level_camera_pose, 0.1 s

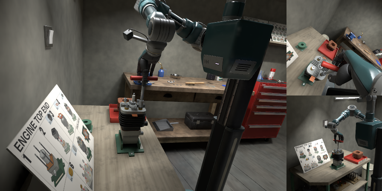R 13 148 652, 1 100 1, -24 -1 97, 38, tips 15 20 125, 21 73 125, 4 74 125, -13 74 122, -28 79 109. Base. Camera 1265, 4 30 95, 99 -12 0
R503537413501600501476499597038t500500500i500500500m500500500r500500500l500500500 B500500500

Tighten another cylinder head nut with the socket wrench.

R504536413505600494476507597038l500497500
